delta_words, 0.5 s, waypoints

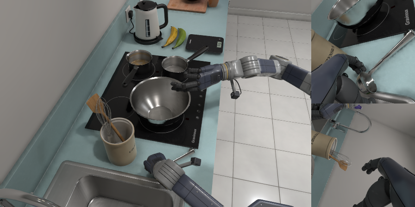R 77 598 663, -87 25 43, -48 -21 -85, 90, tips 15 -6 125, 24 99 125, 6 99 125, -10 40 66, -21 39 59. L -2 862 438, 0 100 -1, 35 -1 -93, 63, tips 15 -7 124, 24 -84 125, 6 -86 125, -10 -40 66, -21 -39 59. Camera 891, -2 74 68, 100 2 0

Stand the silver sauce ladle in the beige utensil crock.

R right 1 tipaway 0 close 1t500500500i500500500m500500500r500500500l500500500 L down 4 tipaway 1 close 12t500492500i500500500m500510500r500500500l500500501
